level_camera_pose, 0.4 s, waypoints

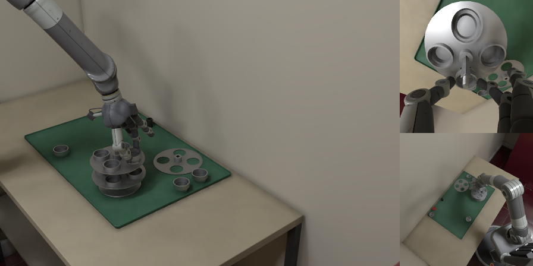R -215 845 1394, 27 96 -5, 24 -2 97, 47, tips 0 -37 176, 30 98 176, 0 34 178, -30 102 174. Base. Camera 999, 0 49 87, 100 0 0
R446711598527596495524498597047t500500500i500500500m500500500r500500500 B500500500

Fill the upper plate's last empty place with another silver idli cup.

R446715598527596495524498597032t500516496m500477494r500507496
